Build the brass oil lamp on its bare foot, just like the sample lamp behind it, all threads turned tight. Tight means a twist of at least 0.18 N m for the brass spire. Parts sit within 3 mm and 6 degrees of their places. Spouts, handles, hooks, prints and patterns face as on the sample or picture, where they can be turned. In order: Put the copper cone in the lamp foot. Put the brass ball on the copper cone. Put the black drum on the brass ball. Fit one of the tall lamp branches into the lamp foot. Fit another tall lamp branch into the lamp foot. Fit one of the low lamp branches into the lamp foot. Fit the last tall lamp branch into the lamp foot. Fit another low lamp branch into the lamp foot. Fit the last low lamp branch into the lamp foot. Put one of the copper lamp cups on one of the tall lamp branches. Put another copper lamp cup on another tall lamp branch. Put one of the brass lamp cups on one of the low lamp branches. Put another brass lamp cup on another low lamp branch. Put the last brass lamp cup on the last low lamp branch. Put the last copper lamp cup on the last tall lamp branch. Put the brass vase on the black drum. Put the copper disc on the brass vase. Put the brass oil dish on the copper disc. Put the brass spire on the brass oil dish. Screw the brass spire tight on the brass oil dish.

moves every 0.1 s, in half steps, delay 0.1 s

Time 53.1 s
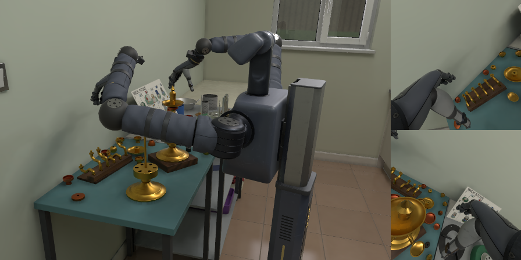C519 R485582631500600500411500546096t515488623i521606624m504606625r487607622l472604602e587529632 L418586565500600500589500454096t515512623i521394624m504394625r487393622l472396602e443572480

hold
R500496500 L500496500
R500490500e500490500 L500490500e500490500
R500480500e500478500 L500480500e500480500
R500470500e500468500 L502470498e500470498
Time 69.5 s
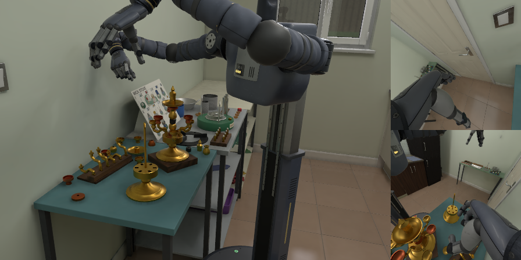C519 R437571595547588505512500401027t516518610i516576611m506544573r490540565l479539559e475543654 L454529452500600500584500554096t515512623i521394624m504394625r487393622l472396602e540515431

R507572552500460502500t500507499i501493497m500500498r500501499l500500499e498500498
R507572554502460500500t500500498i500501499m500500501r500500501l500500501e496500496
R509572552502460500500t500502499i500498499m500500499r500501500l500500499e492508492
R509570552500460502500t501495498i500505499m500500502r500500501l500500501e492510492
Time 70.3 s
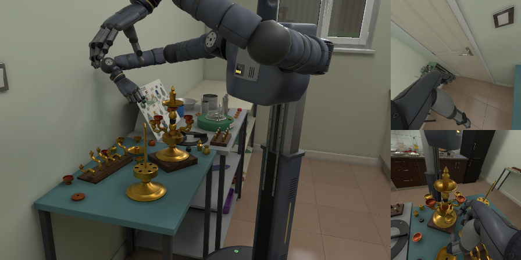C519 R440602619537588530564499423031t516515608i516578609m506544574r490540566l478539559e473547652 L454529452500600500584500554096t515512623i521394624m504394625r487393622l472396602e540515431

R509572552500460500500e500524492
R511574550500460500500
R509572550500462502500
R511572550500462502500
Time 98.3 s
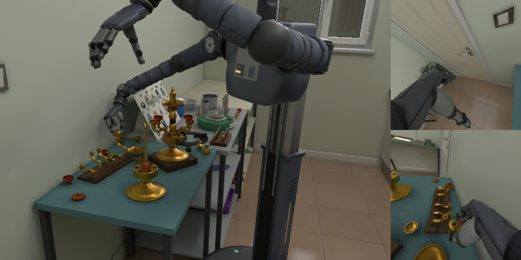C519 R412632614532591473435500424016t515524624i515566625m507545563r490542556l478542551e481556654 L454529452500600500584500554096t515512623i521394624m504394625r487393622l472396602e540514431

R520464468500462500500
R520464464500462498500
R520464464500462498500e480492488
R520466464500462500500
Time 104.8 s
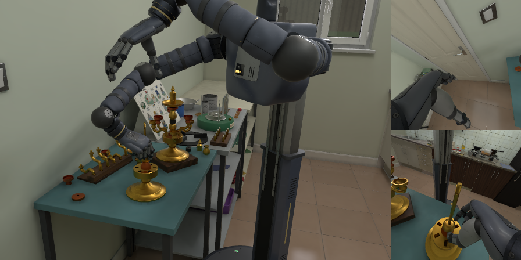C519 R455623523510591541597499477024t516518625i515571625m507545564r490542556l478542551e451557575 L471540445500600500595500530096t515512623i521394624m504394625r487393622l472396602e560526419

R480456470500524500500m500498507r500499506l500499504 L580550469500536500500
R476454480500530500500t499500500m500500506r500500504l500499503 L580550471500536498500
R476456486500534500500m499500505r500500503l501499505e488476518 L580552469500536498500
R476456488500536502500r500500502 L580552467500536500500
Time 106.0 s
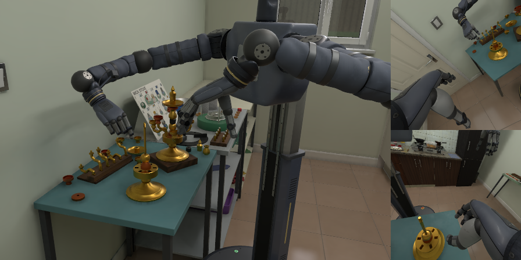C519 R442595511535591524557500418029t515516625i515577625m506543574r490540566l479539560e446546587 L509565429500600500596500471096t515512623i521394624m504394625r487393622l472396602e609535417

R486472494500522500500
R492484496500514500500
R498494498
hold
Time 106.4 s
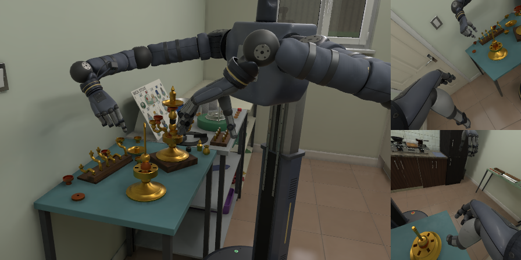C519 R440591510537591520547500412029t515516625i515577625m506543574r490540566l479539560e445543589 L509565429500600500596500471096t515512623i521394624m504394625r487393622l472396602e609535417

hold
B500500504
B500500515
B500500531
R504498496 L504500496 B500500546
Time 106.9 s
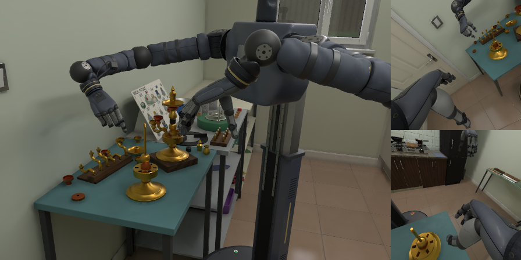C519 R441591505536591521551500414029t515516625i515577625m506543574r490540566l479539560e444543584 L514565427500600500597500475096t515512623i521394624m504394625r487393622l472396602e614535419

B500500558
B500500566
R502500498 B500500571
L502498502 B500500571
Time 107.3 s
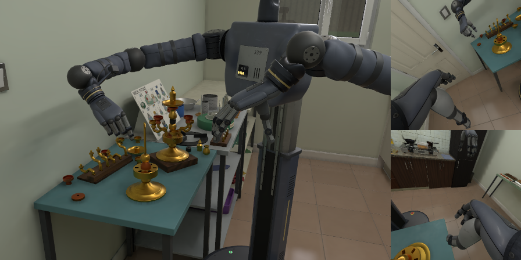C519 R452591484532591527564500424029t515516625i515577625m506543574r490540566l479539560e440543559 L536565419500600500600500492096t515512623i521394624m504394625r487393622l472396602e639535430

B500500567
B500500559
B500500549
B500500535
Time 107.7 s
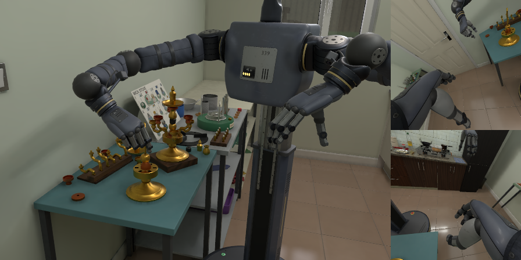C519 R469591461526591534579500439029t515516625i515577625m506543574r490540566l479539560e442543535 L565565415500600500599500512096t515512623i521394624m504394625r487393622l472396602e661535444

R496500502 L496500502 B500500519
R496500504 L494500502 B504500505
R494500504 B516500499
L494500498 B532500498
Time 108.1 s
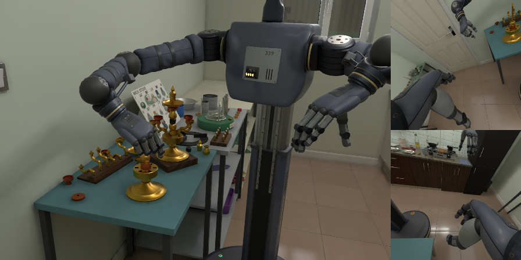C519 R472590457524591534581500441029t515516625i515577625m506543574r490540566l479539560e441543529 L569565414499600500599500516096t515512623i521394624m504394625r487393622l472396602e663535445

B544500499
B547500500
B542500500
B529500500
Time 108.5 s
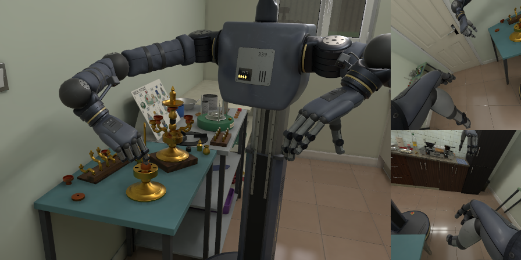C519 R459592438525590535581500441029t515516625i515577625m506543574r490540566l479539560e431543513 L557566395500600501599500516096t515512623i521394624m504394625r487393622l472396602e653535428

hold
B501500497
B499500491
B499500483
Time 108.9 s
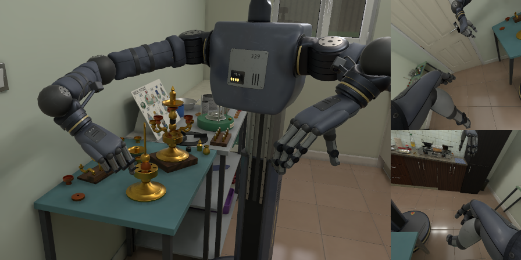C519 R458591436525590535581500441029t515516625i515577625m506543574r490540566l479539560e428543513 L555565393500600501599500515096t515512623i521394624m504394625r487393622l472396602e651535426

B499500477
L486508486 B500500471
B501500465
R496502498 L494502496 B501500459
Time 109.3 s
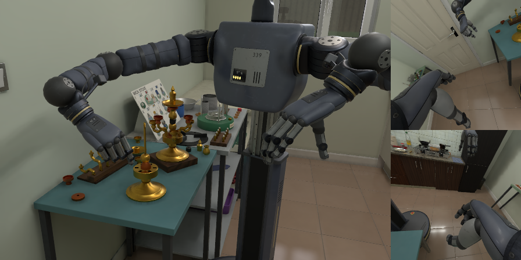C519 R451591445527591532576500435029t515516625i515577625m506543574r490540566l479539560e428543523 L545565394500600500600500508096t515512623i521394624m504394625r487393622l472396602e641535418

L504494508498502500500 B500500453
R504494512 L506494512 B499500448
B499500444
L496502498 B500500439
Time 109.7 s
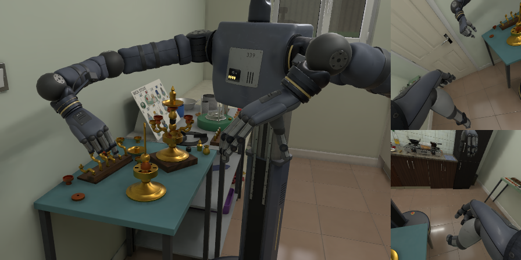C519 R440590463532591528566500425029t515516625i515577625m506543574r490540566l479539560e428543543 L526564399500600500600500492096t515512623i521394624m504394625r487393622l472396602e622535407

B501500434
B501500430
B500500427
R502498506 B499500424
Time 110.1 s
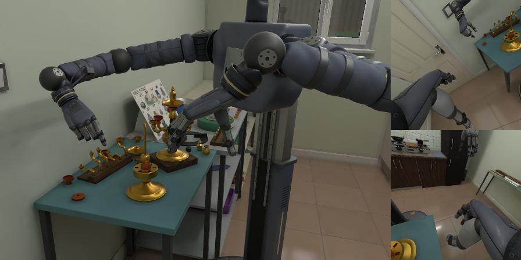C519 R426591490537591520547500412029t515516625i515577625m506543574r490540566l479539560e432543569 L495565409500600500595500470096t515512623i521394624m504394625r487393622l472396602e594535396

B500500421
L500500500 B500500418
B500500416
B500500415
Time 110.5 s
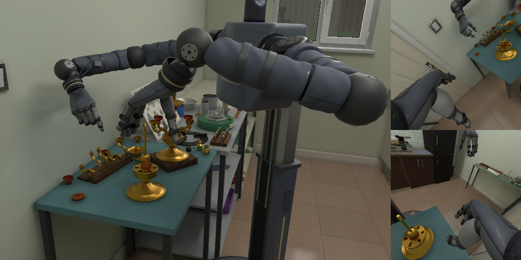C519 R421591520541591512527500404029t515516625i515577625m506543574r490540566l479539560e445543599 L471565425500600500587500451096t515512623i521394624m504394625r487393622l472396602e560535392

B500500414
B500500414
R502498502 L502498502 B500500414
B500500414
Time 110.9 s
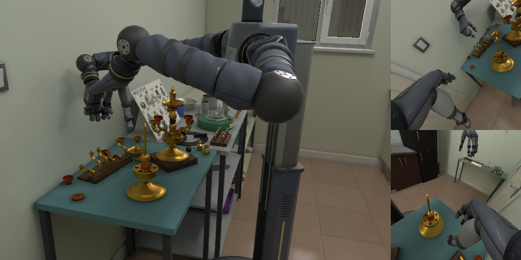C519 R422591555542591501502500400029t515516625i515577625m506543574r490540566l479539560e466543626 L446565451500600500572500430096t515512623i521394624m504394625r487393622l472396602e524535396

B500500415
B500500417
B500500419
B500500421
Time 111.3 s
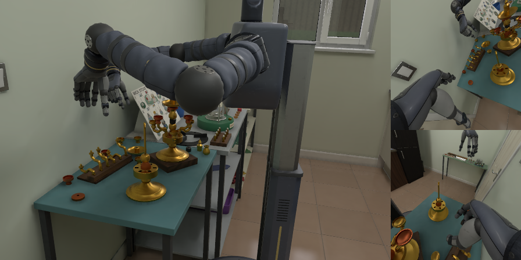C519 R434591593541591489474500403029t515516625i515577625m506543574r490540566l479539560e492543646 L428565486500600500549500413096t515512623i521394624m504394625r487393622l472396602e491535409

B500500424
B500500427
B500500431
R500500498 B500500436
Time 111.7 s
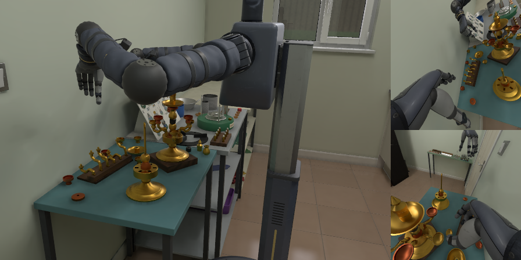C519 R450591619537591480453500411029t515516625i515577625m506543574r490540566l479539560e518543658 L421565516500600500529500404096t515512623i521394624m504394625r487393622l472396602e466535427

L502500498 B500500441
B500500445
B500500450
B500500455
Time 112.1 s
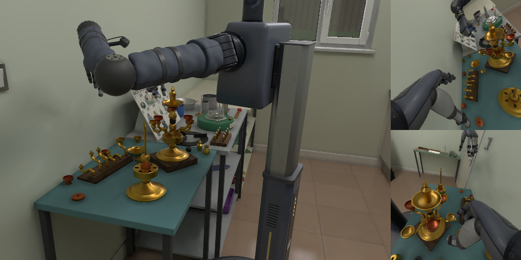C519 R466591635534591474439500420029t515516625i515577625m506543574r490540566l479539560e540543663 L420565539500600500512500401096t515512623i521394624m504394625r487393622l472396602e449535444

L500500498 B500500461
B500500467
R498498498 B500500473
B500500479
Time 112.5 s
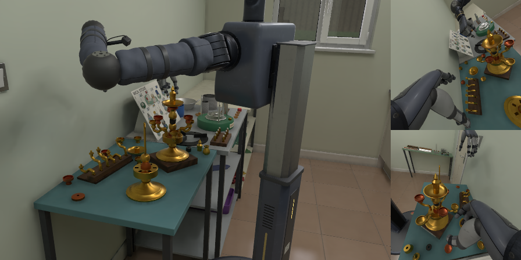C519 R476591644531591471432500427029t515516625i515577625m506543574r490540566l479539560e553543664 L421565552500600500503500400096t515512623i521394624m504394625r487393622l472396602e441535455

B500500486
R498500498 L500500496500498500500 B500500493
hold
hold
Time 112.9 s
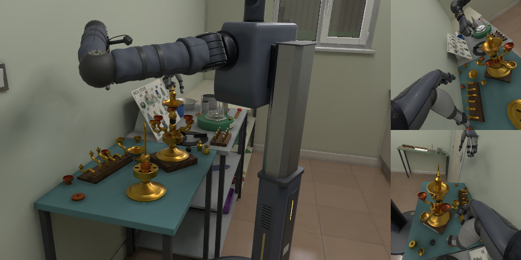C519 R479591647530591470429500429029t515516625i515577625m506543574r490540566l479539560e556543664 L422565557500600500500500400096t515512623i521394624m504394625r487393622l472396602e439535458

hold
hold
L500498502
hold
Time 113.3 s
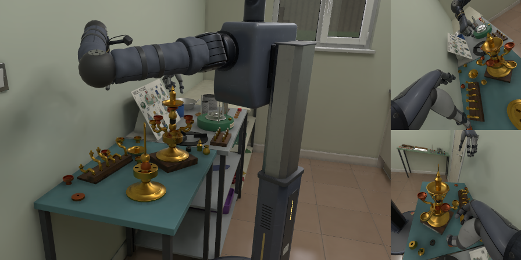C519 R479591646530591470430500429029t515516625i515577625m506543574r490540566l479539560e556543664 L422565556500600500500500400096t515512623i521394624m504394625r487393622l472396602e439535458

hold
hold
R504512498t500502500i500498500
R508530494t501509499i501492499m500500499r500500499l500501499
R514554490500498500500t500503500i500497500m499500500r499500500l500501500
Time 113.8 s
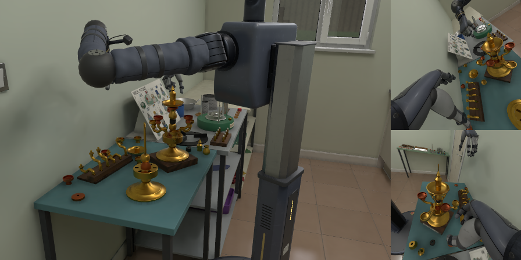C519 R480592646530591470430500429027t515517624i515576625m506543574r490540566l479539560e557545664 L422565556500600500500500400096t515512623i521394624m504394625r487393622l472396602e439535458

R520572488t501510499i501491499m500500498r500500498l500500499
R524586484t500498500i500502500m500500501r500500501l500500501
R526594482500498500500e516538492
R526598482r500500501e512538490
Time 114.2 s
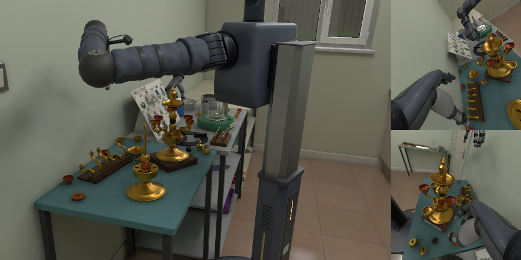C519 R485611643531591471431500428021t515522624i515572625m506543574r490540566l478539560e560553663 L422565557500600500500500400096t515512623i521394624m504394625r487393622l472396602e439535458

R526598482500498500500l501500500e508540488
R526596482
R526596482500498500500
R524596482
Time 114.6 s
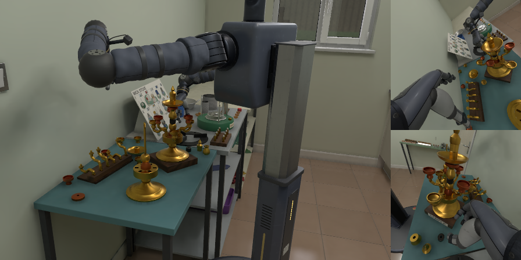C519 R490630639531590471432500427024t515520624i515574625m506543574r490540566l479539560e562562659 L422565557500600500500500400096t515512623i521394624m504394625r487393622l472396602e439535458

R524594482500498502500
R520582486e492536480
R512568490500498500500
R506550494
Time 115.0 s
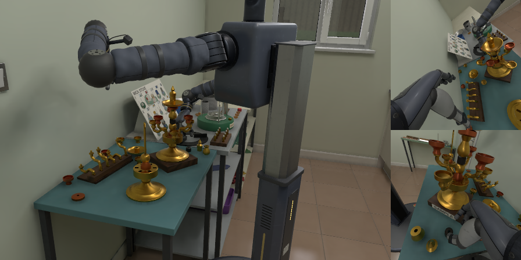C519 R494649636531590471433499426024t515520624i515574625m506543574r490540566l479539560e560570654 L422565557500600500500500400096t515512623i521394624m504394625r487393622l472396602e439535458

R504536498
R502518500
R500506500
hold
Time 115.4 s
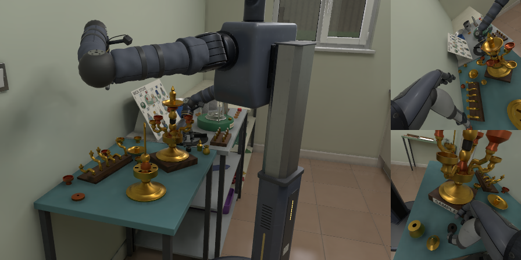C519 R495655636532590471433500426024t515520624i515574625m506543574r490540566l479539560e559573652 L422565557500600500500500400096t515512623i521394624m504394625r487393622l472396602e439535458

hold
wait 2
R500508498502500500500
R500516498
R502520496
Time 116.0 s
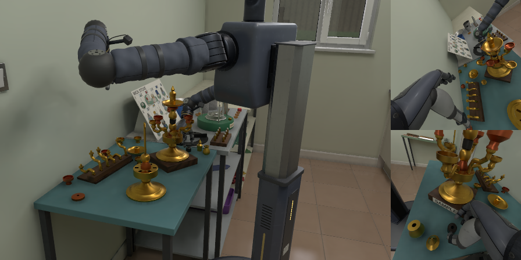C519 R495657635532591472433500426024t515520624i515574625m506543574r490540566l479539560e558574651 L422565557500600500500500400096t515512623i521394624m504394625r487393622l472396602e439535458

R500520498
R500520500
R500516500
R500510500
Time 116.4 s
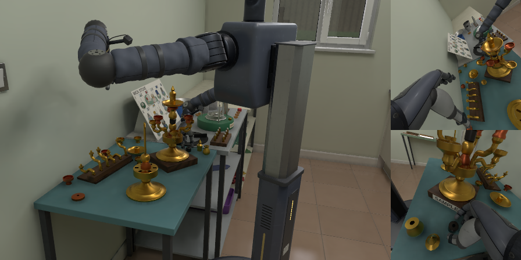C519 R495661635532591472433500426024t515520624i515574625m506543574r490540566l479539560e556576649 L422565557500600500500500400096t515512623i521394624m504394625r487393622l472396602e439535458

hold
hold
Rt500504500i500497500
Rt500505500
Ri500496500
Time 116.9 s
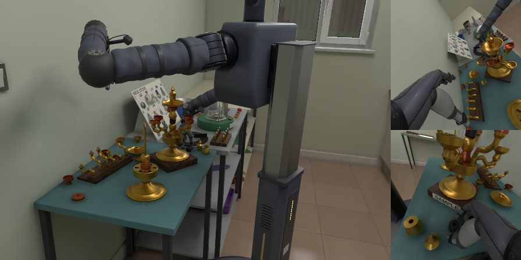C519 R495661635531591472433500426021t515522624i515572625m506543574r490540566l479539560e556576649 L422565557500600500500500400096t515512623i521394624m504394625r487393622l472396602e439535458

Rt500504500i500497500
Rt500503500i500497500
Rt500503500i500497500
Rt500503500i500497500
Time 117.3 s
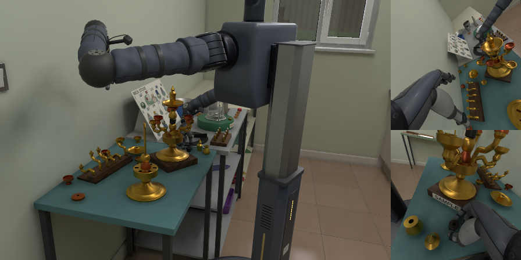C519 R495661635531591472433500426014t515527624i516568625m506543574r490540566l479539560e556576649 L422565557500600500500500400096t515512623i521394624m504394625r487393622l472396602e439535458

Rt500503500i500497500
Rt500504500i500496500
Rt500503499i500497499m500500499
Rt501508498i501492498m500500497r500500497l500500498
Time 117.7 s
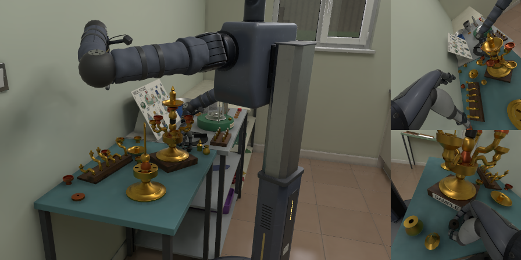C519 R495661635531591472433500426012t515528624i516567625m506543574r490540566l479539560e556576649 L422565557500600500500500400096t515512623i521394624m504394625r487393622l472396602e439535458

Rt501513496i502487496
Rm500500497r500500497l501500497
Rt501513497m500500497r500500497
Rm500500497r500500497l501500498
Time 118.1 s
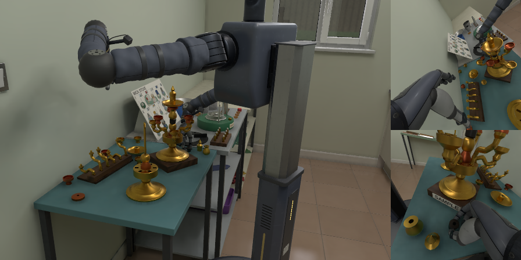C519 R495661635531591472433500426010t515530624i516566625m506543571r490540563l479539557e556576649 L422565557500600500500500400096t515512623i521394624m504394625r487393622l472396602e439535458

Rm500500497r500500497l500500498
Rm500500497r500500497l500500498
R500498500
R500486500m500500497r500501497l500501498
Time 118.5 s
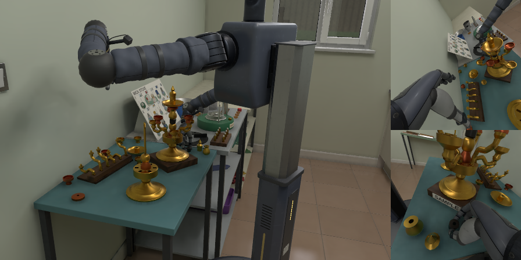C519 R495661635532591472433500426010t515530624i516566625m506544567r490540559l479539554e556576649 L422565557500600500500500400096t515512623i521394624m504394625r487393622l472396602e439535458

R502470500
R502454500500502500500
R504440500500504500500m500501498r500501499l500501498e534466534
R506422500500508500500e546456541
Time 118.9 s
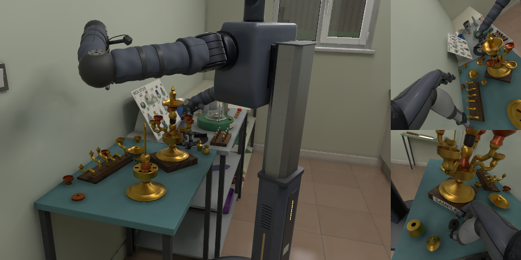C519 R495652635531591472432501427010t515530624i516566625m506544564r490541557l478541552e561571654 L422565557500600500500500400096t515512623i521394624m504394625r487393622l472396602e439535458

R508408498500512500500e554452541
R508398494498516500500t502513496r499502499l500501500e558452537
R508396492498516500500e554448533
R508396488498516500500e550448529
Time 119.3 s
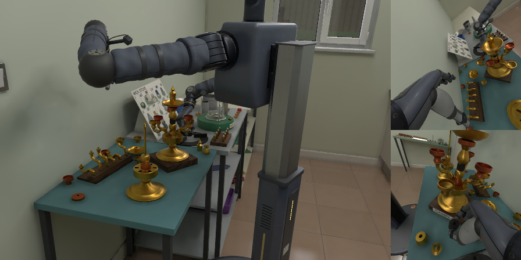C519 R496634634528591469426500433010t515530624i516566625m506545563r490543556l478542551e573561662 L422565557500600500500500400096t515512623i521394624m504394625r487393622l472396602e439535458

R506396486500516500500
R504396480500516500500
R500396476498518500500
R498400470498518500500
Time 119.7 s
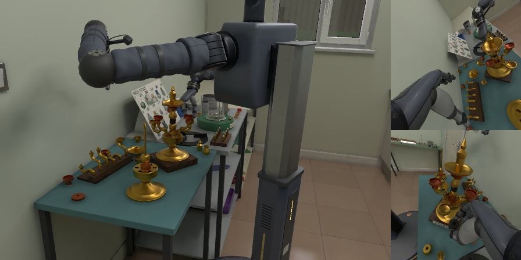C519 R497609630523591466417500444010t515530624i516566625m506545563r490543556l478542551e582551667 L422565557500600500500500400096t515512623i521394624m504394625r487393622l472396602e439535458

R496402464498518498500e516456510
R490404458498518500500e510454510
R487410450500520500500
R483418440500520500500
